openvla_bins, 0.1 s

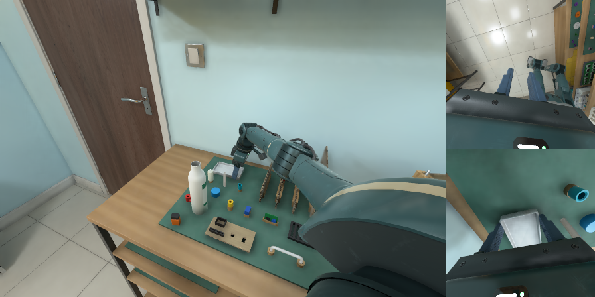R 64 98 853, -16 79 59, -37 50 -78, 73. L -447 253 54, 0 84 54, 78 -34 53, 31. Base. Head -39 33. Camera 575, 0 -84 -54

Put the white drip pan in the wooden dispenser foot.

129 124 125 128 128 128 161 128 128 128 128 128 128 71 128 128 128 128 128
